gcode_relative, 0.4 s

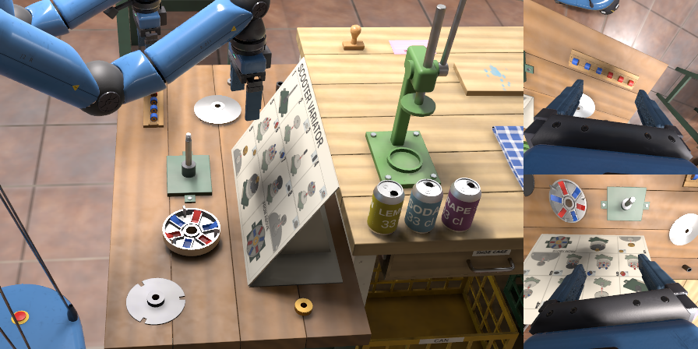R 630 -88 254, 0 0 -100, 0 100 0, 94. L 505 301 142, 0 0 -100, 0 100 0, 94. Base. Camera 230 -1283 1169, 26 70 -66, 95 -30 6

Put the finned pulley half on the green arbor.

T1 G91 G1 X-10.6 Y9.5 Z-13.6 A0.0 B0.0 C5.0 S74.0
T2 G91 G1 X-1.4 Y-5.6 Z-8.7 A0.0 B0.0 C-8.5 S74.0
